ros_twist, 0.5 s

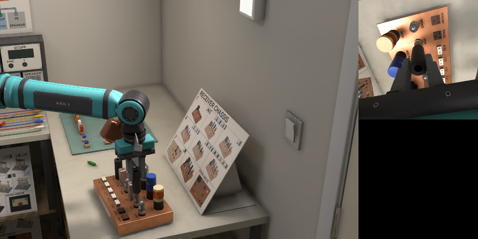R 45 -617 157, 0 0 -100, -49 87 0, 26. Base. Camera -1236 -869 948, 90 8 -42, 9 -100 0

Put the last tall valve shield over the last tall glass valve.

twist: {linear: {x: 0.000, y: 0.000, z: -0.024}, angular: {x: 0.00, y: 0.00, z: 0.00}}
gripper: {position: 0.001}
cmd_vel: {linear: {x: 0.000, y: 0.000}, angular: {z: 0.000}}
